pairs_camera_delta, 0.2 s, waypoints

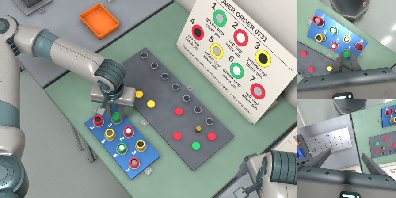R 271 259 1048, -1 45 89, -30 -85 43, 128. L -108 51 1333, -1 45 89, -99 -16 7, 27. Camera 1267, 1 -45 -89

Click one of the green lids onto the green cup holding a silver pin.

R: position x=+0 y=+0 z=+0 | L: position x=-1 y=+2 z=+5 grip=-12
